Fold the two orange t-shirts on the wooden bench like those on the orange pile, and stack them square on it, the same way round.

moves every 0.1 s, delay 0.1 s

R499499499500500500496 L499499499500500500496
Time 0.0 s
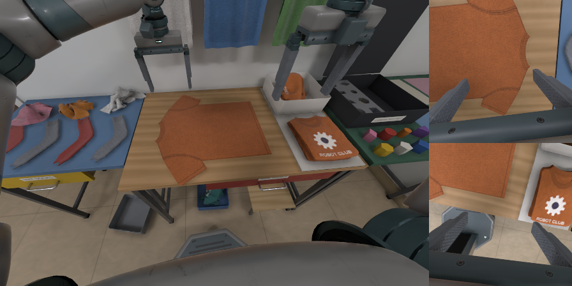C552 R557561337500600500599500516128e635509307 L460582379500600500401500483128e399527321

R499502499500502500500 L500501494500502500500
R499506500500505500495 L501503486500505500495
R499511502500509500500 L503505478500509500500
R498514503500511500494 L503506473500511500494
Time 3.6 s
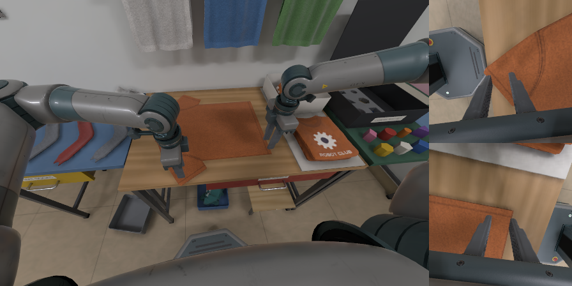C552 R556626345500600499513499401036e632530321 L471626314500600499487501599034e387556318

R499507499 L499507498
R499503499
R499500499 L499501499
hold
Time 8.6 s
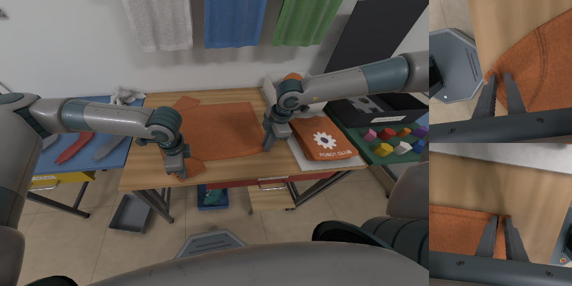C552 R556634348500600500510500401016e631535324 L471634317501600500489500599017e386563318

R499502503 L499501502
R499501503500500500494 L499501503501500500493
R499502504500500500494 L499502504500500500494
R500501503 L499502504500500500495
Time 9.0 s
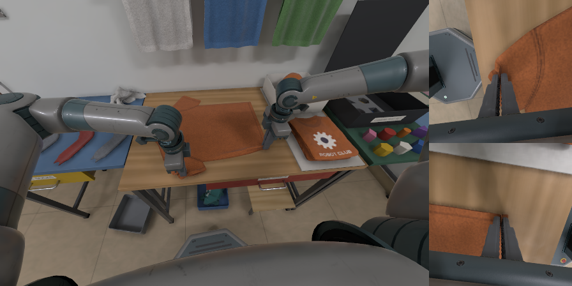C552 R556634349500600500510500401005e631535324 L471634318501600500489500599005e386563318

R500502502
L499501501
R500501500
hold
L499502500
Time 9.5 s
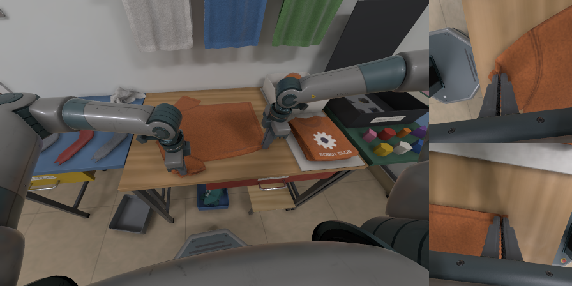C552 R556634349500600500510500401005e631535324 L471634319501600500489500599004e386562318

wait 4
R500499500499500500500 L499497500
R500497500497500499500 L499492500
R500495501496500499500 L499487501
R500493501496500499500 L499483501
R500491500496500500500 L499481502500500501500
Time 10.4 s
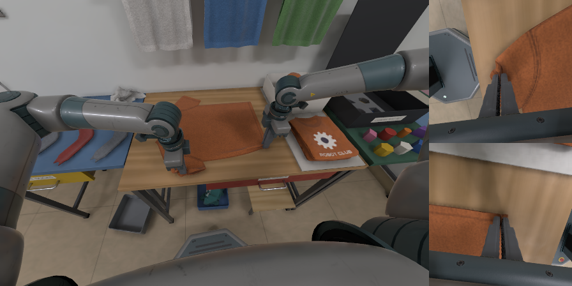C552 R556633349501600497510497401005e630534324 L471631319501600500489500599003e386560317

R500491500495500499500 L499480503
R500491501495500499500 L499478505
R500491502494500499500 L498478507
R499490503494500499500 L498477510
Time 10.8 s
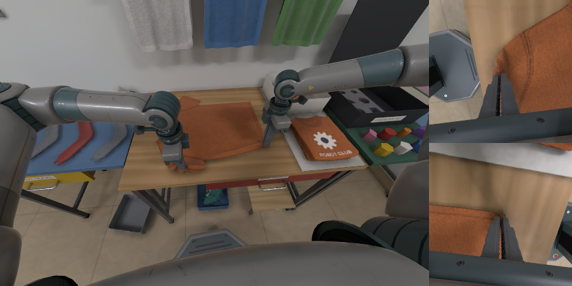C552 R556631350501600491510491401005e628533325 L471624320500600500489500599003e386555318

R499490503493500499500 L498477513
R499490505494500499500 L498477515
R499491506493500499500 L497478518
R498491506493500499500 L497478520
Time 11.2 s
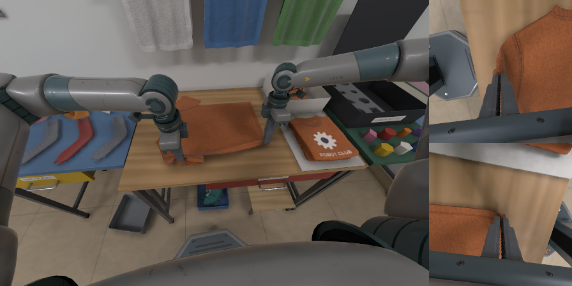C552 R556627352502598483510482402005e626532327 L470616326500600500489500599003e386550318

R498491506493500499500 L496480522
R498492507493500499500 L496481524
R499492508493500499500 L497483527
R499494509493500499500 L497486528501500500500
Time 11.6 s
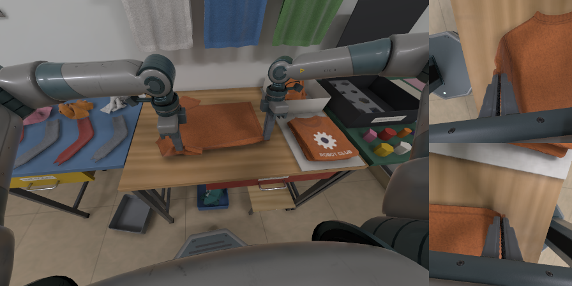C552 R556625355503596474510474404005e622532330 L469609334500600500489500599003e386546318

R499495510493500499500e484499511 L496489529
R498496510493500499500 L496491529
R498496510493500499500 L496493530
R498496509494500499500 L496495529
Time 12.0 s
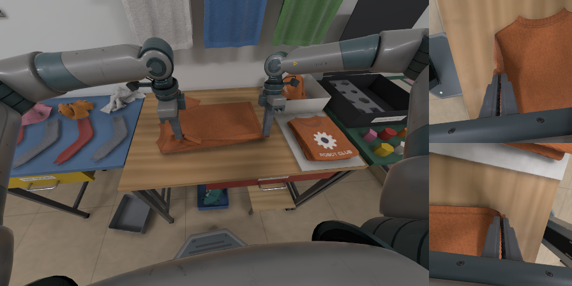C552 R555623358504594466510466406005e617532333 L468606343500600500489500599003e388544318

R499497509494500499500 L496497529e508496504
R498498508494500499500 L496498527e508497504
R498499507494500500500 L497500526
R498500507495500500500 L497502524
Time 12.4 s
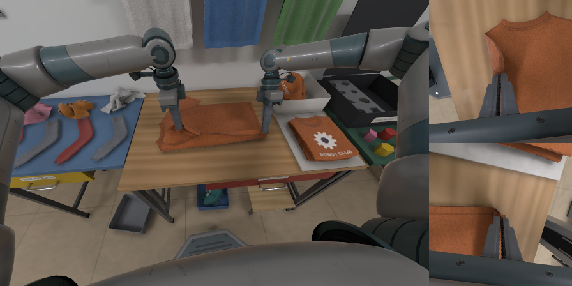C552 R555623361505591459509459409005e612533337 L467605354500600500489500599003e390543319

R498500507495500500500 L497503522
R499501506495500499500 L497504520
R499501505495500499500 L497505518
R499501504496500499500 L498506516
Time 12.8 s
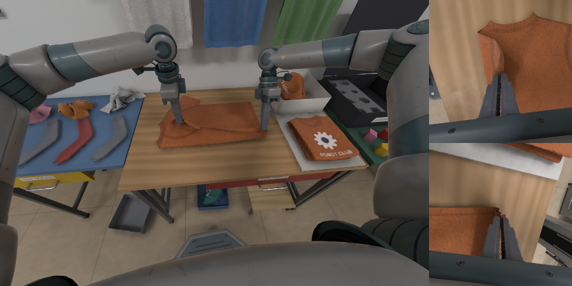C552 R555623364505588453509453412005e608535339 L466606362500600500489500599003e392544321

R499501504 L498505513
R500500502498499500500 L499503508
hold
hold
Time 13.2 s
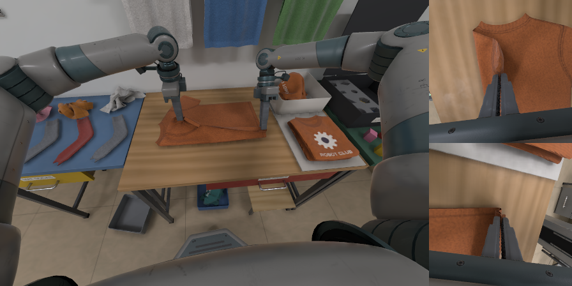C552 R555623365505586450509450414005e606536340 L466608366500600500489500599003e393545321

R499499499
hold
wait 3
R499499500498501499500 L498501505497500500500
R499499502496501499500 L498503511494500499500
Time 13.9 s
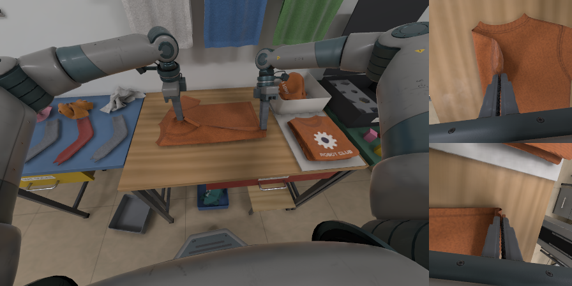C552 R554623366505586450509449414005e606537341 L466608367500600500489500599003e394545322

R499500505493501499500 L497508518491500499500
R499501506492500499500 L497512521490500499500
R498502506490500498500 L497517522489500499500
R498504506489500498500 L497520522488500499500
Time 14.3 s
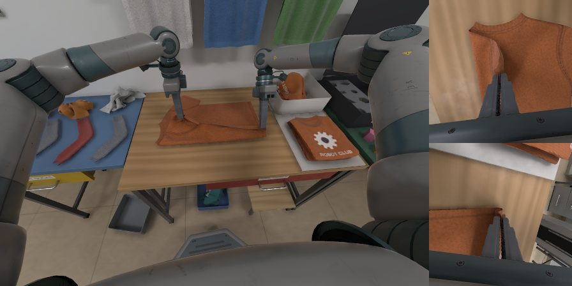C552 R554624367506582443508443418005e600540344 L465611372501599490489511599003e401549325

R498507505488500498500 L497524519488500499500
R499509505489500499500 L498528516488500498500
R500510503489500499500 L498529512489500499500
R500508502490500499500 L499528508489500499500
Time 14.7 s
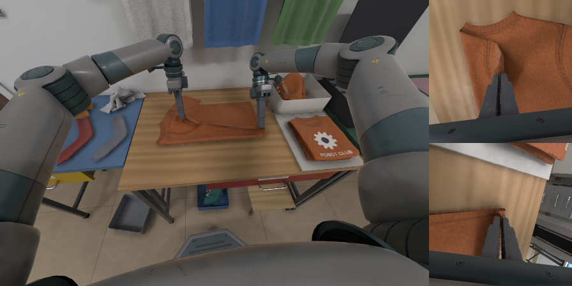C552 R554626370507573432507432427005e590548347 L464620379503597474490526596003e412555328

R499507500491499498500 L499524504491501499500
R499506499493499498500 L499520501493500499500
R499504499495500499500 L499512500496500500500
L499505499498500500500
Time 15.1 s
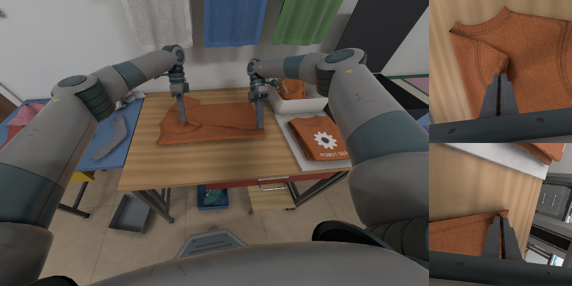C552 R554629370508565425506424435005e583554349 L464629381504593464490536593003e421561330

R500499499500500500500
hold
hold
R499499498
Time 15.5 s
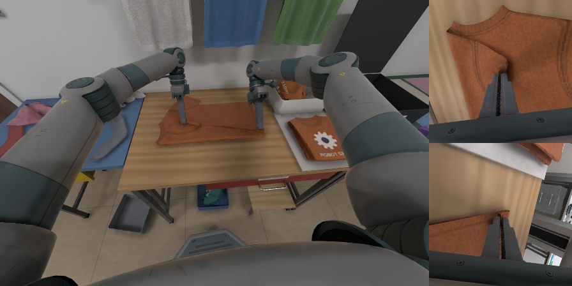C552 R554630371508565424506424436005e583554350 L464629382504593463490537592003e422561330

hold
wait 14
R500498498
R500497496 L500494495e500494500
R500495493 L500489491e495492500
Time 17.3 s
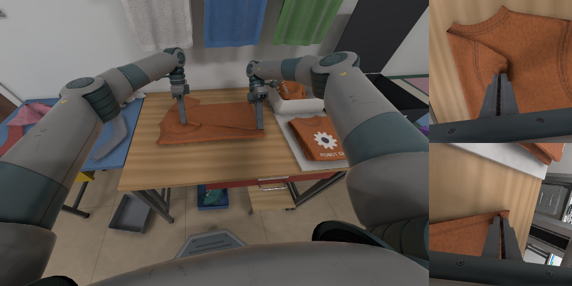C552 R554630370508565424506424436005e583554349 L464629381504593463490538592003e422560330

R500493491 L500484487e490493499
R500492490 L501485485e489497498
R500494490 L500488485e489497498
R500497491 L501494485
